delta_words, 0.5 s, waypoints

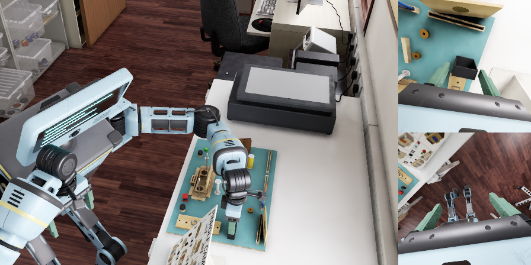R -326 924 732, 0 100 0, -62 0 -79, 110. L 132 1184 925, 0 100 0, -21 0 -98, 68. Base. Camera 1257, 1 65 76, 100 -1 0

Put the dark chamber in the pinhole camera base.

R right 0 L down 3 tipaway 0 close 21
